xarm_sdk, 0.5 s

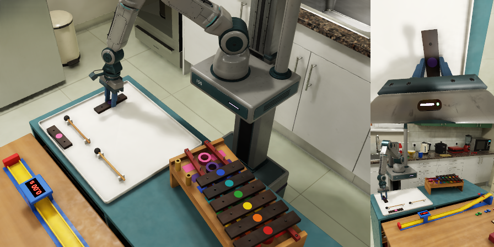R 463 -308 19, 20 2 -98, 2 -100 -1, 35. Base. Camera 1129 944 1181, -48 -55 -68, -75 66 0
arm.set_servo_cartesian([462.9, -307.5, 19.1, -179.3, -11.8, 1.3])
arm.set_gripper_position(271)
base.move(0.0, 0.0, 0.0)

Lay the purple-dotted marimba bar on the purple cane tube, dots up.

arm.set_servo_cartesian([462.6, -298.8, 46.3, -179.3, -11.7, 1.3])
arm.set_gripper_position(193)
base.move(-0.1, 0.0, 0.0)
